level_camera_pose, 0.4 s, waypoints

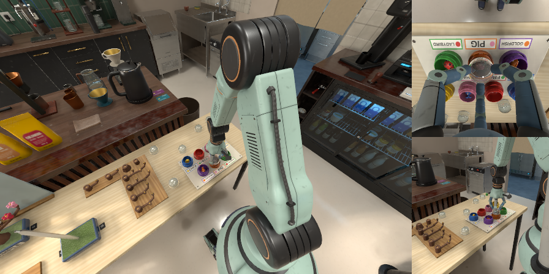R 49 677 400, 0 100 0, -99 0 -11, 40, tips 0 -27 146, 26 15 146, -23 13 146. Base. Camera 754, 0 78 62, 100 0 0
R512669350500600500401500489040t500500500i500500500m500500500 B500500500

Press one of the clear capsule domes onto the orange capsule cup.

R512673350500600500401500489025t500515494i482489492m519489491
